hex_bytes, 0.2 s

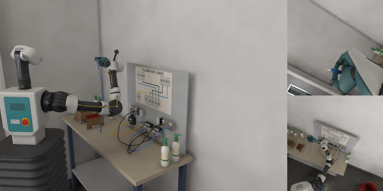R -365 169 1734, -98 -17 6, 6 0 100, 1, tips 16 34 106, 19 56 108, 6 45 63, -10 43 56, -22 42 51. Base. Camera 809, 0 26 97, 100 0 0

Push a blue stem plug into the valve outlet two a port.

8057F1801800800800FFF800800800800800800800800800800800800800800800787776805
